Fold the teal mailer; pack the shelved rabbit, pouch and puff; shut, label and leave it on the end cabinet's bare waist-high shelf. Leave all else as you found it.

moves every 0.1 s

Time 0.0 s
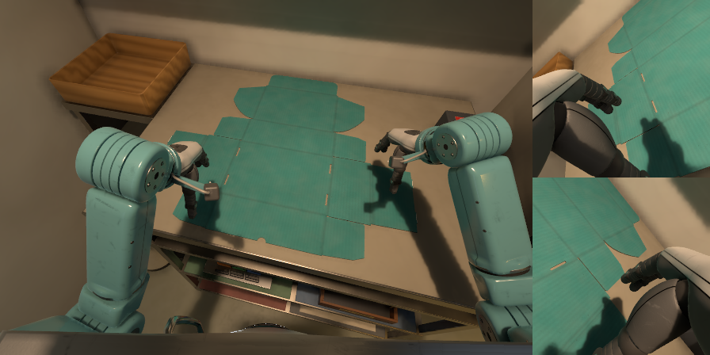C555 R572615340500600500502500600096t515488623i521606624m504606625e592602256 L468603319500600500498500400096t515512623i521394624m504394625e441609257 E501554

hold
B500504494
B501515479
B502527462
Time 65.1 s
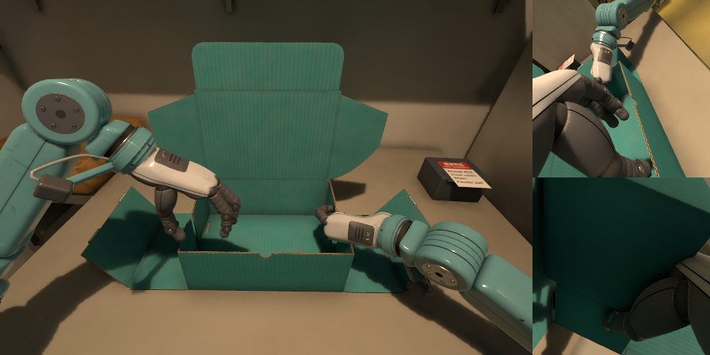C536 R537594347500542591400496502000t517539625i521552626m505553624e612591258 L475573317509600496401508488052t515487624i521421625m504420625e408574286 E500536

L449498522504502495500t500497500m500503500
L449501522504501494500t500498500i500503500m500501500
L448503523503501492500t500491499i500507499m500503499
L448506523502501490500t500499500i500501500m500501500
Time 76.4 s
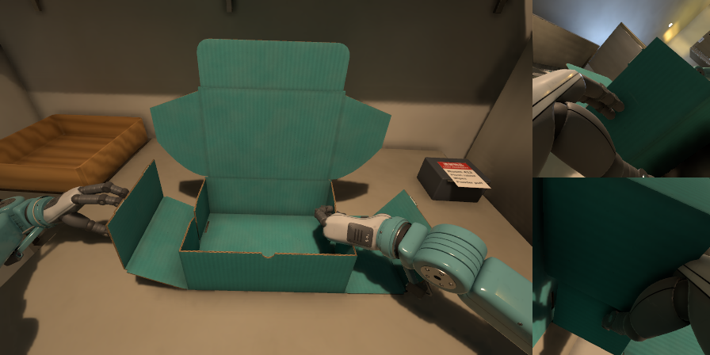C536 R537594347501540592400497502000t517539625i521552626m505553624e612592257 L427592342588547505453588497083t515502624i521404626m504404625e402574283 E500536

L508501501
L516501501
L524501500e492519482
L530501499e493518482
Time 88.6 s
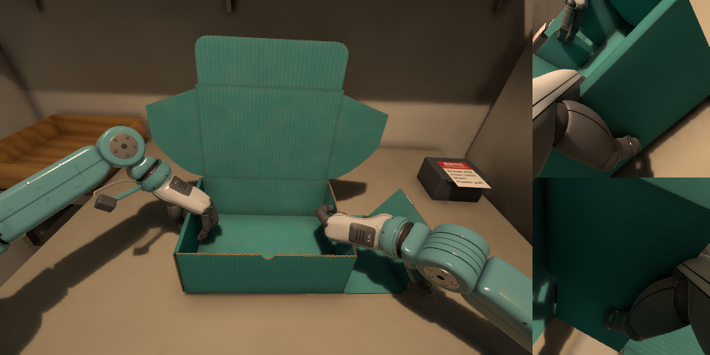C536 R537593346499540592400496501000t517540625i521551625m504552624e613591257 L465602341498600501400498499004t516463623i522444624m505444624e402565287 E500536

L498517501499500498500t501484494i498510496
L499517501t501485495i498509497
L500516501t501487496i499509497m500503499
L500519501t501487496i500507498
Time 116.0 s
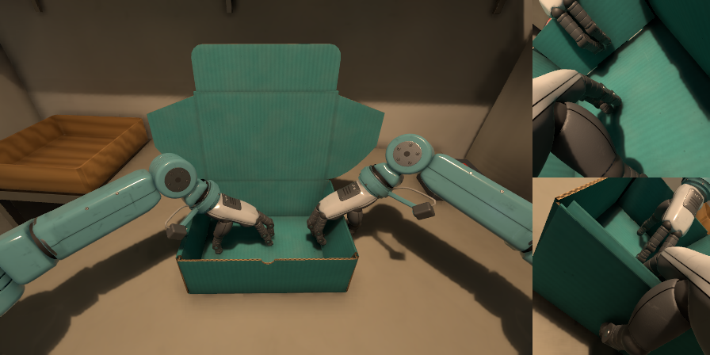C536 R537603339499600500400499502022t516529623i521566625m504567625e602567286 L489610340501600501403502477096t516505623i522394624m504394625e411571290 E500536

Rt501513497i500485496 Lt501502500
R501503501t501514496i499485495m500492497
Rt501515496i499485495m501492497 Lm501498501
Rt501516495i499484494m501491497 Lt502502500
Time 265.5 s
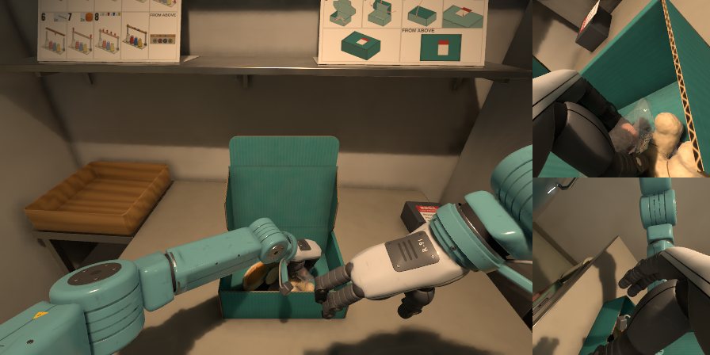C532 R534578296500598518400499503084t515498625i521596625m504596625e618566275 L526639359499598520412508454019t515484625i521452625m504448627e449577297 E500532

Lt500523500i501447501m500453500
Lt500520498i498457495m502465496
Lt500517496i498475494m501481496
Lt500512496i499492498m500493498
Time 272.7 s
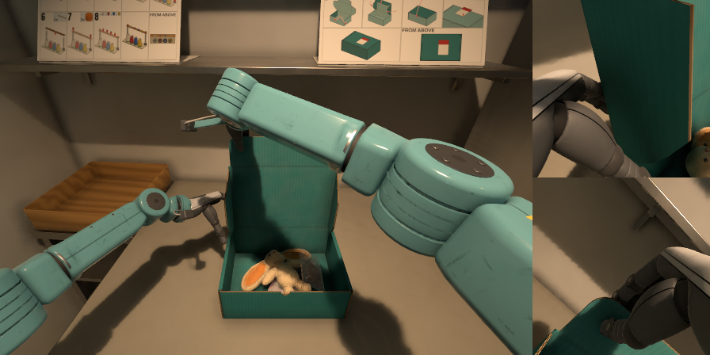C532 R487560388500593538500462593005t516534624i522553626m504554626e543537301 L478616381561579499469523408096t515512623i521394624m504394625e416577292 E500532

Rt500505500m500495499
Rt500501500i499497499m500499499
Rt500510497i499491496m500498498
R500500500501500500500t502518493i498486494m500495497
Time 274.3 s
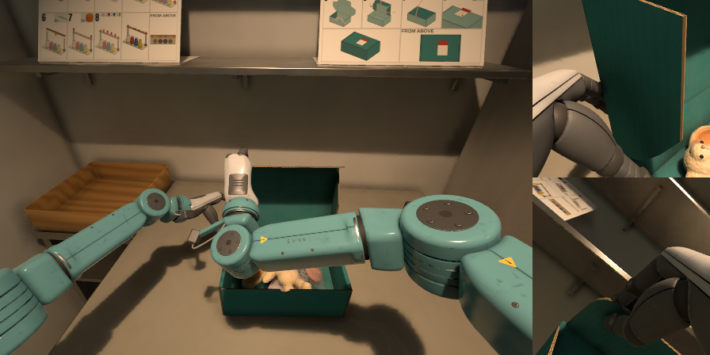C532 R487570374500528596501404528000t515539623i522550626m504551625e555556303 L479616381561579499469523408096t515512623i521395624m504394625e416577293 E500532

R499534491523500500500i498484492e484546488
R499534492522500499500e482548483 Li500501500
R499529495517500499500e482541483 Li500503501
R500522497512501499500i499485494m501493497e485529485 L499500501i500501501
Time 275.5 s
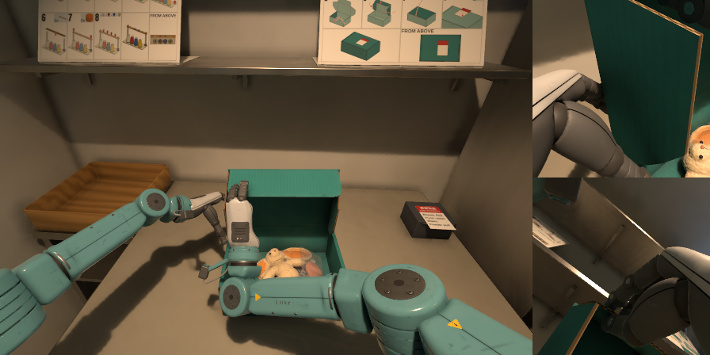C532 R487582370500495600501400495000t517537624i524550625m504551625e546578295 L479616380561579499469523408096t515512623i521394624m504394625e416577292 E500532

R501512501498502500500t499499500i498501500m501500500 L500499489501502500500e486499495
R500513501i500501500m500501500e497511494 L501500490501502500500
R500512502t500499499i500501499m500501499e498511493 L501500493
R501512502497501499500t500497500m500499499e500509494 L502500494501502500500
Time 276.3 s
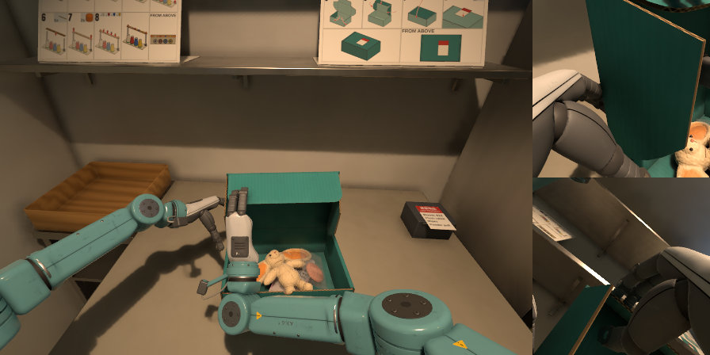C532 R487590365501501600500400501038t515522624i522575624m504575625e548586291 L478616374561579498466525409096t515512623i520392623m504394625e410577289 E500532

R501513488491501499500t500482500i497520496m500519497e512515493 L502503488503503501500i504508503
R501512485490500500500i496518497m500517498e514515492 L502504490503503501500
R500512482488500500500t500494500i497512499m500512499 L502505491503504500500
R500513480485501499500m501504500 L501506491503504500500
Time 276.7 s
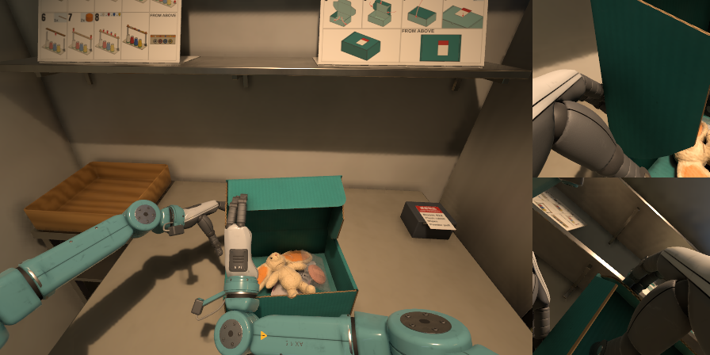C532 R487595358500516599501401516073t515508624i518596621m504596622e554591288 L478617371562579499463528412096t515512623i523396625m504394625e407579287 E500532

R500514480484501499500i499499502m501499501 L500507491502504501500i500502500
R500516480483500500500i499496503m501497502 L500508492502503501500
R500518480482500499500i501493503m501494502 L500509492502503500500i499501500
R500519480481501499500i502490503m501491502 L499509493502503500500i499500500
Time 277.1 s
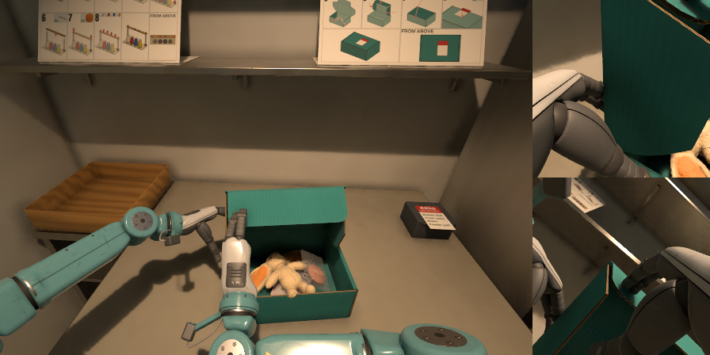C532 R487600348500538593501407538076t515508624i518597623m504600623e558595286 L477619368561579499459531414096t515512623i523395624m504394625e406581285 E500532

R500522483481501499500i503487503m501487502e504507494 L499509494502503500500
R500525486482500499500i501486502m501484502 L499510496502504500500i499503501
R501526488483500499500i501486501m500482501 L499510496502504501500
R502525491484501499500i502489500m500485500 L500509494501504501500i500509503
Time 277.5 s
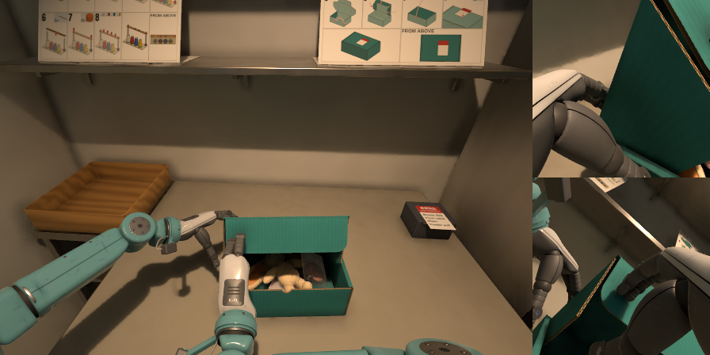C532 R486609339499556583501417556061t515508624i519584625m505584625e560599283 L477622367561579500456534417096t515512623i521390622m503389624e406584284 E500532

R503521494486501498500i502492500m500491500 L500508494501503500500i500511503m502505501
R502515499i502497500m499502500 Li500512503m502506501
Ri501503501m499506500 L501504498500502500500i501512503m502507501
Ri501506501m499508500 Li500513504m502507501
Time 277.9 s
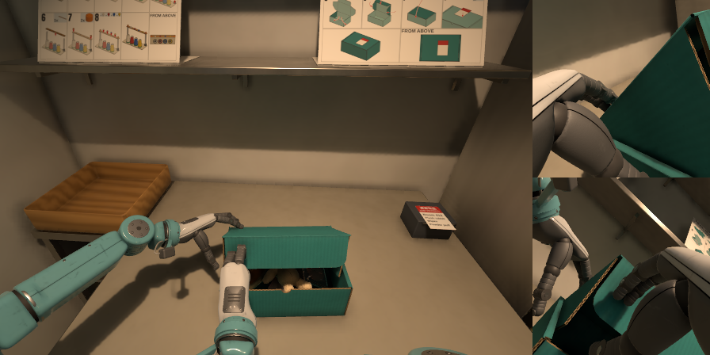C532 R487613336500563578501422563055t515508624i521576625m504580625e560600281 L476623366561579500455535418096t515511623i521394623m504391624e406585283 E500532

Ri501508501m500508501 Li500516505
R501504505i501509501m500507501 Lm501507502
Ri501510500m500507501 Li501515503
Ri501511500m500507501 Li501514503
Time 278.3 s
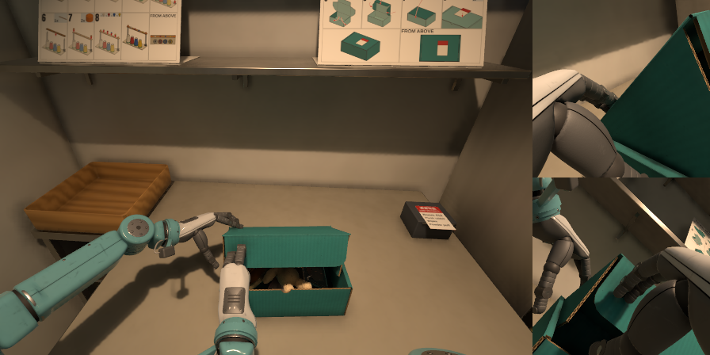C532 R487613336500563578501422563058t515508624i521579625m504584625e560601281 L476622366562579501455536418096t515512623i520396625m505394625e406585283 E500532

Ri501511500
Ri501511500m499506501
Ri501511500
Rm499504501 Lm500505501
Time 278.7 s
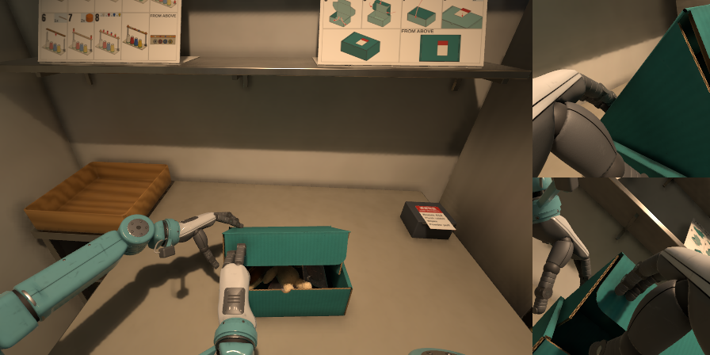C532 R487613336500563578501422563063t515508624i521583625m504588625e560601281 L476622367562579501456536418096t515512623i520396624m505394625e406585283 E500532

Ri501510499m499502501 Li501514503
Ri501510499
Rm500500501 Li502515503
Rm500500502
Ri501509500m500499502 Lm499505500
Rm500499502
Rm500499501 Li501514503
Ri500509500m500499501
Rm500499501
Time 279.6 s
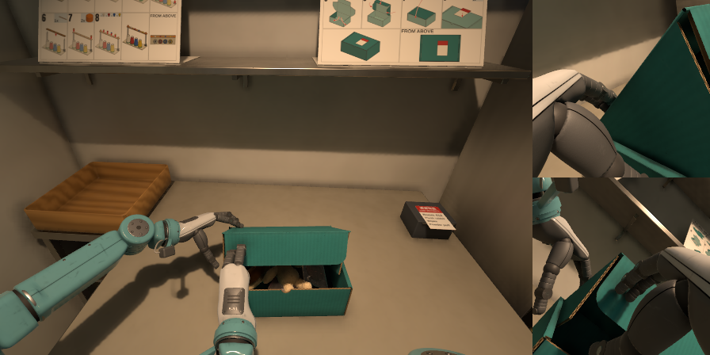C532 R486612336500562578500422562063t515508624i521586625m504587626e560601281 L476622367562579501456536418096t515512623i521396624m504394625e406585283 E500532

Lm500505501
Rm500499500
hold
Rm500499499
Rm500500499
Ri501507499
Ri501506499
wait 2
Ri500506500 Li502515503m499506501
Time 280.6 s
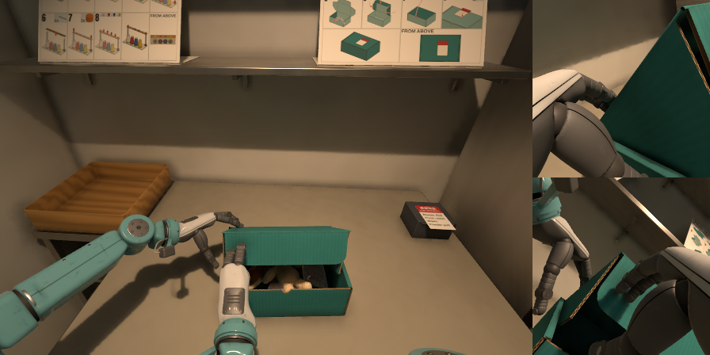C532 R486612336500562578500422562063t515508624i521587625m504586625e560601281 L476622367562579501456536418096t515512623i521395624m504393625e406585283 E500532

Lm499506502
Ri500506501
Ri500505501 Li502515504
Lm500506501
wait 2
Li501514503
hold
Ri501508499
hold
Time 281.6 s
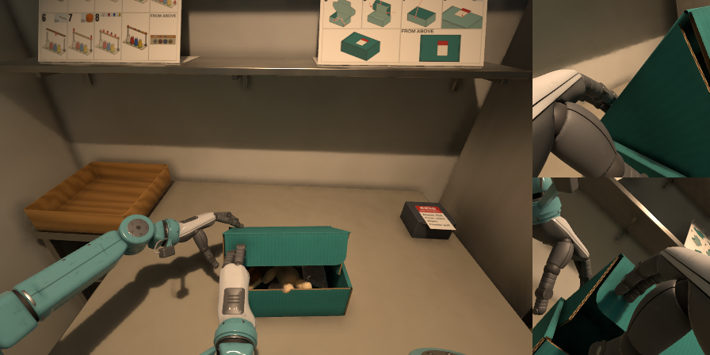C532 R486612336500563578500422563062t515508624i521584625m504586625e560601281 L476622367562579501456536418096t515512623i522396625m504394626e406585283 E500532

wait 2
Ri501509500 Lm500506500
R502505507
R502511505497500499500 L500507494499501501500
R503518502496499499500 L499508491499500501500
R503523501 L499509490
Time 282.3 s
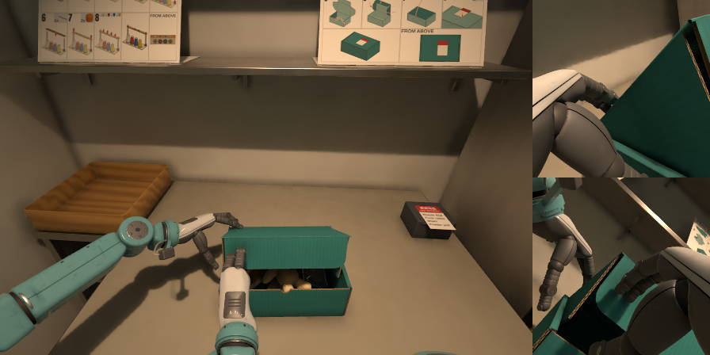C532 R486615335498563577499423564062t515508624i522585625m504586625e561602280 L476623366562578502457536418096t515512623i522396625m504393625e405586282 E500532

R503523501i500509500e501503497 L499510492499502502500i500514503m500506501
R502523501497501499500 L500510492
R502522501 L500511492499502501500
R502523500 L500511492
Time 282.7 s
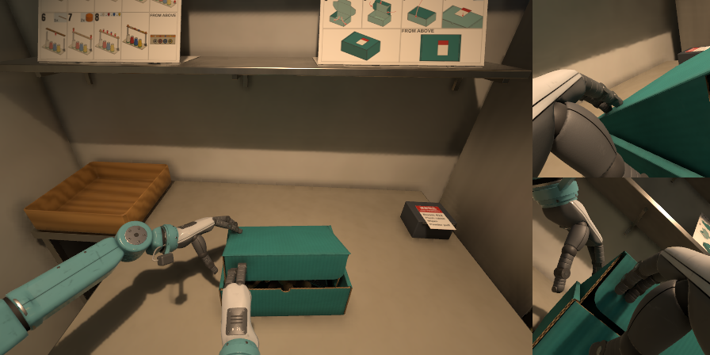C532 R487623333498565576499424565062t515508624i522584625m504585625e561604277 L476624364561579502456536418096t515512623i522398625m504392625e404586280 E500532

R502524500i500510500 L501512492
R502516498496501499500 L501512492m501509502
R502505495493501499500i499509499 L501512492i499511502
R502497491490501499500 L501513492m501510502
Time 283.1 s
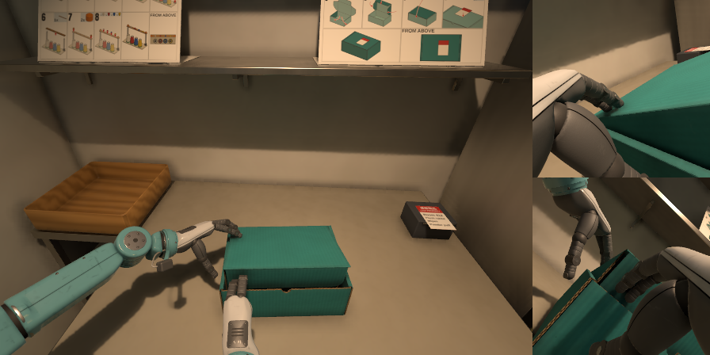C532 R487630330498568573499427568064t515508624i521588626m504586625e561606275 L476626362562578503456538418096t515512623i522400626m504391625e404588279 E500532

R501493487487501499500i499506499e502498502 L501513493m500511502
R501487490485501499500 L501512494
R500483495486501499500i500504499 Lm500512502
R500488498490500500500i500501500 Li499506501m499513502
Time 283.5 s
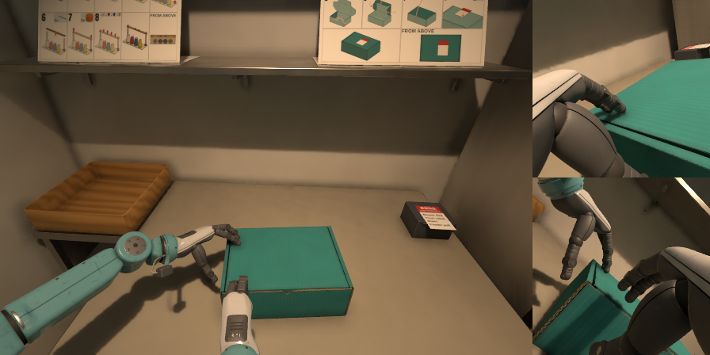C532 R488625325500581559499441581066t515508624i521593625m504586625e562605276 L476628361562579502456537418095t515512623i521409627m505394625e404589278 E500532

Ri501494500 Li500490498
R500499500i501493501 Li500486497
Li500487497
Li500493498m498508501
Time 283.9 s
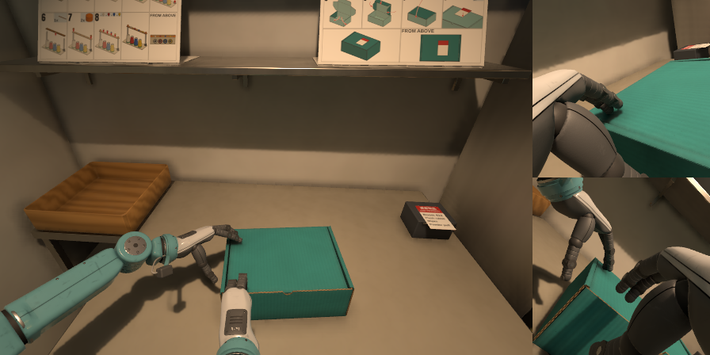C532 R487624324499583556499444583063t515508624i521587626m504586625e562605276 L476628361562579502455537419096t515512623i521397625m505395625e404589278 E500532

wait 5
Lm498507501
hold
hold
hold
hold
Lm498506501
hold
hold
R510502508501499500500
R520504516502499500500
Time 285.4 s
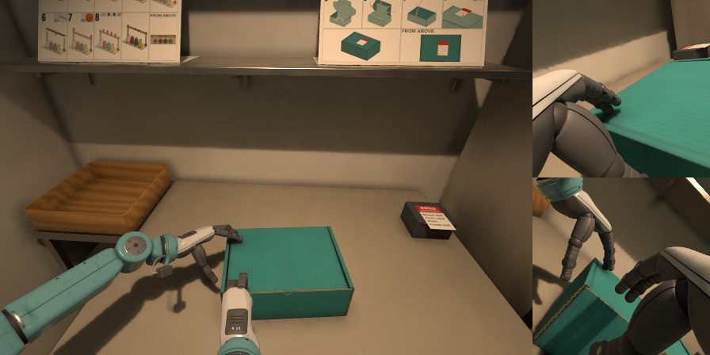C532 R488624324499583556499444583063t515508624i522586626m504586625e563604276 L476628360562579502455537419096t515512623i521394624m504394625e404589278 E500532

R526507519505499500500 L502505496498499501500m498506501
R526510518507498500500e528496501 L504506494498498501500
R519514512508498500500e521498499 L503505494m498506502
R511515506508500500500e510501496 L502503496498500501500
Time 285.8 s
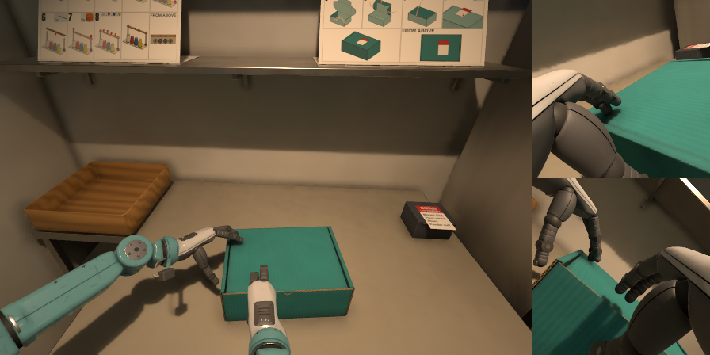C532 R499628332498577564497436577063t515508624i522586626m504586625e574603277 L477628359561579504457537418096t515512623i521394624m503392625e402588277 E500532

R505514502 L501501498
R502510501502500500500 L501500499m500508501
R500506500 L501501499m501507501
R500502500
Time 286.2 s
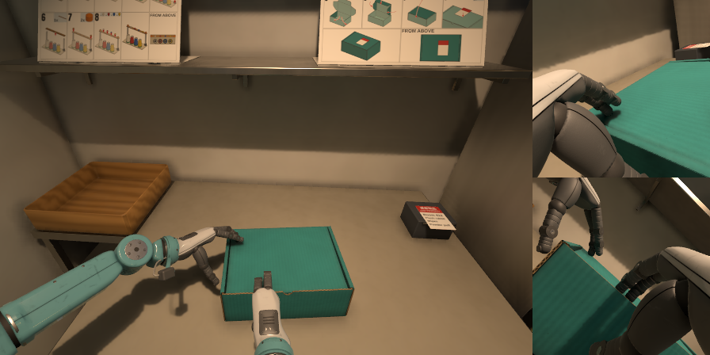C532 R500632333498574567497433574063t515508624i522586626m504586625e575604275 L477628359561579503457536417096t515512623i521394624m503395626e402588277 E500532

hold
hold
Ri499499499 Lm500504500
Rm500499500 Lm501503500
hold
Lm500502500
hold
Ri500500501 Lm500501500
hold
hold
Rm501499500 Lm499501500
Ri501499500
Lm499500500
Lm499500501
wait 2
Ri500500499m499498499 Lm499500500
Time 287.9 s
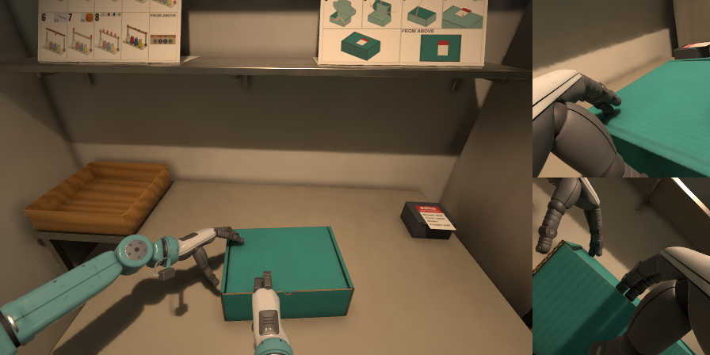C532 R500632333498574567497433574063t515508624i521586625m504585625e575604275 L477628359561579502457536417096t515512623i521394624m504394626e402588277 E500532

hold
hold
Rm500499500
hold
Ri500500501m500499501
hold
Lm499500500
hold
hold
hold
Lm499500500
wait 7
Rm501499500
hold
hold
hold
hold
hold
Rm500499499
Lm500499500
Ri499499499
Rm499499500
hold
Lm500501500
hold
Ri500500501m500499501
hold
Ri501500501
hold
hold
Lm499502500
Ri500499499 Lm499502501
Rt500502500i500501499 Lt500498501i500502501
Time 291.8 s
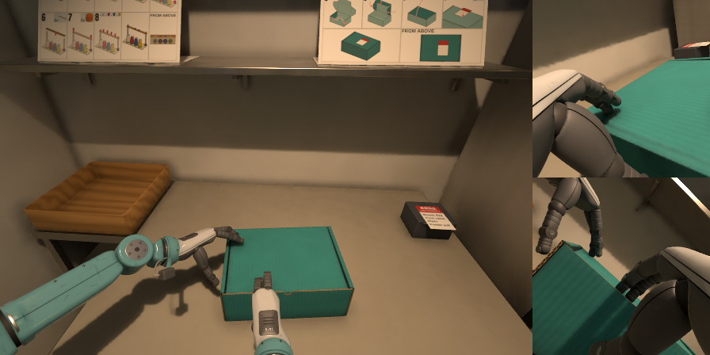C532 R500632333498574567497433574063t515508624i521586626m504586626e575604275 L477628359561579502457536417096t515512623i521394624m504393625e402588277 E500532

R501495500t500507501 L498495500t500488501i500510501m500507500
R503485499t500513500 L496486500500501501500t500483501i500516501m500512500
R507471497t500504500i500495500m500499499 L493477500500503505500m500511499
R510459496t500506499i500491500m500496499e512489509 L490474499501506510500t500488500i500510500m500512500e486473509
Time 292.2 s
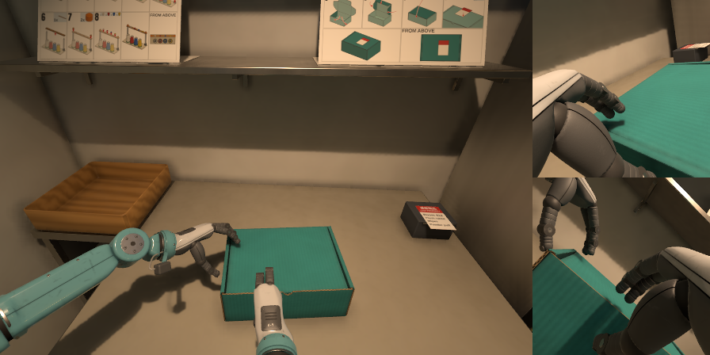C532 R501626332498574567497433574053t515517624i521586625m504584625e577603276 L476623358559581501454534418075t515497624i521409625m504404625e399584278 E500532

R518460499501501500500t499500500i500497501m500497500e518487509 L488476498502508515500t500487500i500512500m500512500
R529470504503501500500t500503500i500495500m500493500e526487504 L488480498502510518500t500487500i500512500m500512500
R539481510505502500500t500502500i500495500m500495500e535487498 L489482498501511519500t500489500i500512500m500512500
R545489514506502500500t500503500i500495500m500495500e540486493 L489483498501512520500t500498500i500505500m500512500
